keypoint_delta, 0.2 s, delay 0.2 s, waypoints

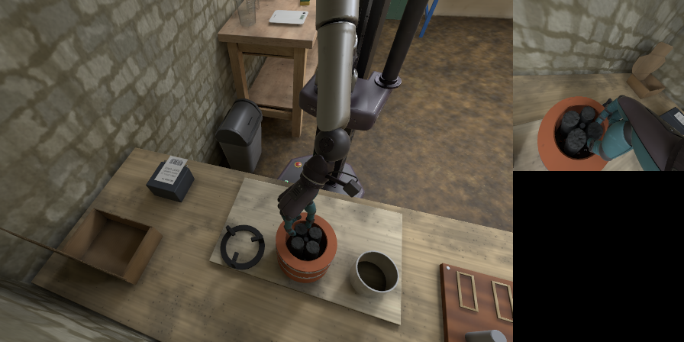R 54 623 257, 11 97 -23, -90 0 -44, 17, tips 16 24 125, 15 67 126, 6 45 63, -10 43 56, -22 42 51. Camera 1600, -8 81 58, 100 10 0

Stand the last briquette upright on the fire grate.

R500495499507501504494501497t500494500i501506500m500500500r501499501l500500500
